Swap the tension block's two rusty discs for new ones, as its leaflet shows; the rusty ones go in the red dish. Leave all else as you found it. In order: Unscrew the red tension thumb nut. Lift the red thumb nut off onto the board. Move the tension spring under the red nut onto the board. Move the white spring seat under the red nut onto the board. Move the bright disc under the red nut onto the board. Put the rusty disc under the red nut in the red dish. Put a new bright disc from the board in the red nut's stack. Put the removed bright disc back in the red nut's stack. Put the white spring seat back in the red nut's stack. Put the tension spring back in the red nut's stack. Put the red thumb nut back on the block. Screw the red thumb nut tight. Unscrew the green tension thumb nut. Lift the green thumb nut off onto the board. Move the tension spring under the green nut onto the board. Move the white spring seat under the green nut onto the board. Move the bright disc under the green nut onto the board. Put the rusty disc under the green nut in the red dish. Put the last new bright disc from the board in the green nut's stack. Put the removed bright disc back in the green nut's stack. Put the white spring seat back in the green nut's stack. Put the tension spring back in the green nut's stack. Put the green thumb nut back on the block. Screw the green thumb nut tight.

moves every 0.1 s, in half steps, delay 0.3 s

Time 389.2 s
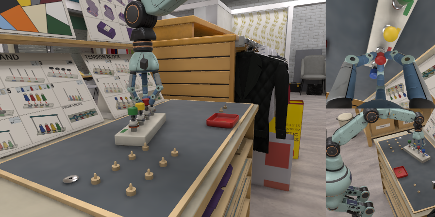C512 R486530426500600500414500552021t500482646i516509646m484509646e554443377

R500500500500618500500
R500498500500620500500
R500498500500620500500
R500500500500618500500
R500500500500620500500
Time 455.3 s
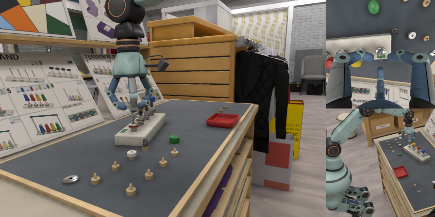C512 R479532397500600500426500432034t500475633i522512632m478512633e552435364

R500524500t500504500i496498500m505498500
Rt500503500i496498500m504497500
R500504500t500503500i496498500m504497500
Rt500503500i496498500m504497500
Rt500500499i498499499m502499499
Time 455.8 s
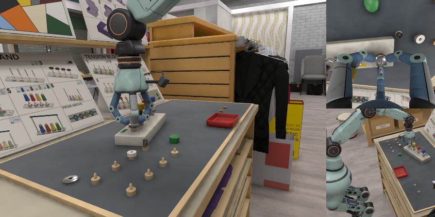C512 R479541397500600500426500432024t500480633i518510632m483510633e550439365

Rt500502498i496498497m505497497
Rm505497496
R500498500
R501482499
R501462499
R500444500
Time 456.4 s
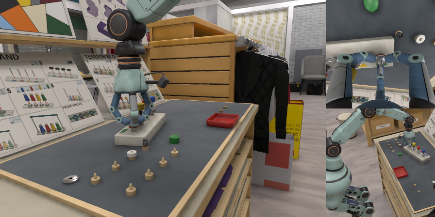C512 R479541397500600500426500432021t500481633i516509632m484509633e550439365

R500436500501498499500m505498497
R504438502500488500500
R511446506500476500500
R538462520500472500500t500501499i498498499m503498498
R565482532500472500500
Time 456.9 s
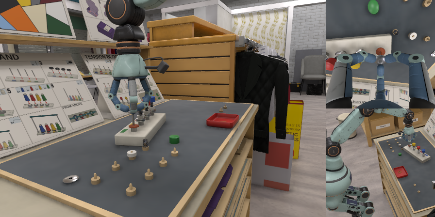C512 R479530397500600500427500432021t500481633i516509632m484509633e553435364

R581510540500472500500
R582536541501470499500t500502498i497499498
R571564535500470497500m504498498
R557582529499472499500t500503498i496498497
R547592524500472500500i496498498
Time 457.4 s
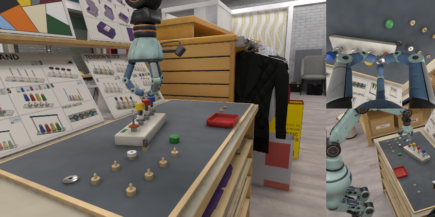C512 R492523403499600500445500416021t500480633i517509632m485509633e562426364

R542586521503472500500m504498497
R533566515501472499500
R522546509500474500500
R511530506500484500500t500502499i497498498m503498498
R504522502t500501500i498499499m502499499
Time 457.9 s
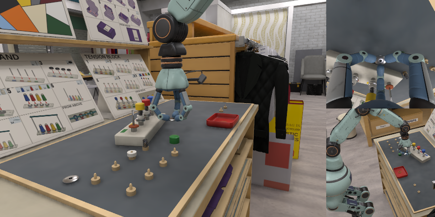C512 R507545411500600500470500405021t500480632i516509632m485509633e563428370

Ri499500500m501500500
R500502500501500501500t500499500i501501500m499501500
Rt500496500i503502500m497502500
Rt500494500i505503500m495503500
Rt500496500m495503500
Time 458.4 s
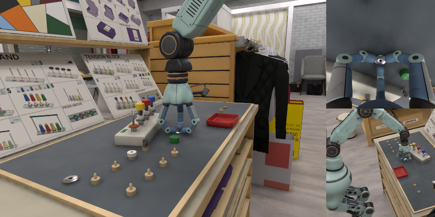C512 R510553412501600500483500402021t500480632i516509632m485509633e561431373

Rm496502500
hold
hold
hold
R500482500
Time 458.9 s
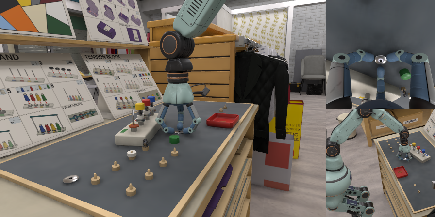C512 R510553412500600500483500401033t500475632i521512633m479512633e561431373

R499460499499502499500
R492440494499514499500
R480424491500528500500
R465422483500534500500
R450432476500534500500
R430450467500534500500
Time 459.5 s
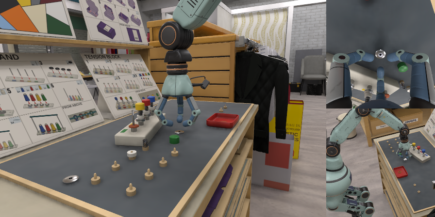C512 R510545412500600500478500402034t500475632i521512633m478512633e564428371

R418470459499534499500
R414482457499534499500
R416490460499534501500
R436494470499534501500
R458496479500532500500
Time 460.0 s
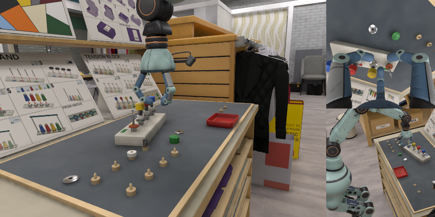C512 R494529404501600500448501414034t500475632i521512633m478512633e561427365

R479498489501518501500
R494500497500506503500
hold
hold
R500512500
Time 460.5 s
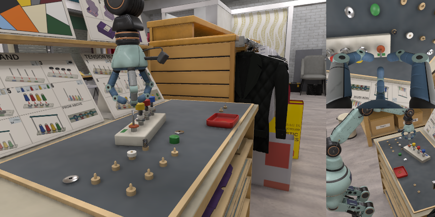C512 R479527397501600500427501432034t500475632i521512633m478512633e553434363

R500526500
R500540500
R501548501
R501548501
R500542500500500500500t500506500i495498500m504498500
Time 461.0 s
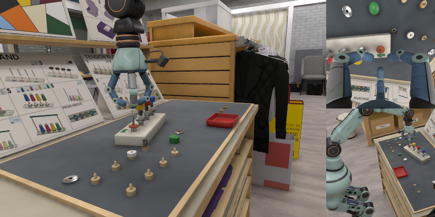C512 R479529397500600500427500432034t500475632i521512633m478512633e553434364

R501534499
R501524499t500505500i496498500m504498500
R500512500t500503500i496497500m504497500
Rt500503500i496497500m504497500
Rt500500501i496497500m502499500
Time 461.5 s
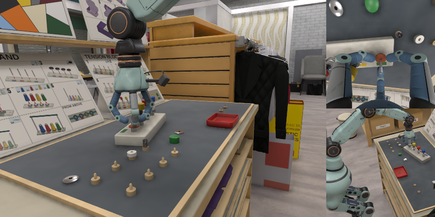C512 R479541397500600500427500432027t500479632i518511633m481511633e550439365

Rt500500499i497499498m502499498
Rt500502497i495498496m505498496
hold
R500498500i496498497m505498497
R500482500t500502499
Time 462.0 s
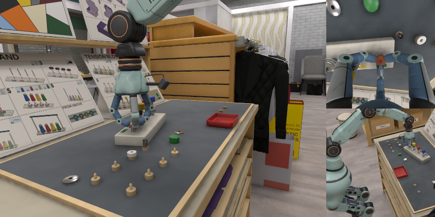C512 R479542397500600500427500432021t500481633i516509633m483509633e550439365

R500462500
R500446500
R500440500
R500438500
R503442503
